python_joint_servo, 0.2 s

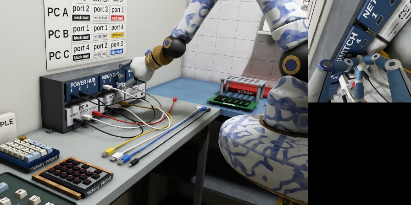R joints 22 32 26 125 16 -28 152, 628 9 120, 79 2 -61, -61 -6 -79, 13, tips 0 -10 142, 16 8 145, -14 7 145. Torso joints 510. Base. Camera -35 862 383, 50 -82 -29, -84 -54 6
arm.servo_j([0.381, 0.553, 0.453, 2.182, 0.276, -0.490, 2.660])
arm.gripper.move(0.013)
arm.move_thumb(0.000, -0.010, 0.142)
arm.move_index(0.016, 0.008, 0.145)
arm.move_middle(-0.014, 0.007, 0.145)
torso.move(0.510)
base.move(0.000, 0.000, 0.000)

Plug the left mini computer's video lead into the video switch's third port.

arm.servo_j([0.372, 0.558, 0.449, 2.160, 0.284, -0.482, 2.653])
arm.gripper.move(0.000)
arm.move_thumb(0.000, -0.011, 0.143)
arm.move_index(-0.012, 0.001, 0.129)
arm.move_middle(0.014, 0.000, 0.128)
